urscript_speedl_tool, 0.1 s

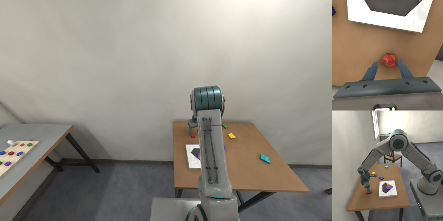R 217 654 577, 1 100 0, -97 1 -24, 59. Base. Camera 1520, 0 61 79, 100 0 0

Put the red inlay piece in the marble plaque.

speedl(in_tool([0.000, 0.003, 0.068, 0.00, 0.00, 0.00]), a=5)
rq_move(118)
set_base([0.000, 0.000, 0.00])
